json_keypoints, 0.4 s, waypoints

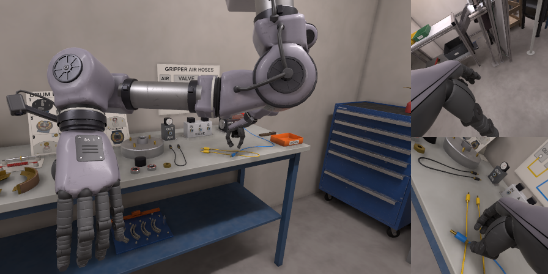R -5 -339 912, -2 -2 -100, 87 -49 -1, 23, tips 15 28 124, 22 66 125, 5 66 125, -11 40 66, -27 38 59. L 285 450 1049, 21 0 -98, 58 -80 13, 96, tips 15 12 123, 26 -105 124, 5 -106 125, -16 -106 122, -40 -102 103. Base. Camera 79 724 1281, 5 -95 -30, -100 -6 3
{"right": {"points": [-2.6, -336.2, 1031.7, -24.3, -328.6, 911.9, 13.6, -349.6, 911.6], "thumb": [15.1, 27.7, 124.2], "index": [22.2, 65.9, 125.2], "middle": [5.0, 66.1, 125.4], "ring": [-11.3, 40.1, 66.1], "little": [-27.1, 37.7, 59.2]}, "left": {"points": [259.7, 450.9, 1166.2, 318.8, 403.8, 1056.4, 251.2, 496.9, 1041.4], "thumb": [15.0, 12.0, 123.1], "index": [25.9, -105.4, 124.4], "middle": [5.0, -106.2, 125.3], "ring": [-16.1, -106.4, 121.7], "little": [-39.7, -102.0, 103.2]}, "base": [0.0, 0.0, 0.000]}

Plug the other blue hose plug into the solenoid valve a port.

{"right": {"points": [10.7, -312.7, 1000.0, -10.7, -302.2, 880.4, 27.9, -321.7, 879.6], "thumb": [15.1, 27.8, 124.2], "index": [22.2, 65.8, 125.2], "ring": [-11.4, 39.9, 66.0], "little": [-27.4, 38.0, 58.6]}, "left": {"points": [259.7, 451.2, 1166.4, 318.9, 404.2, 1056.6, 251.3, 497.3, 1041.6]}, "base": [0.1, -0.1, 0.001]}
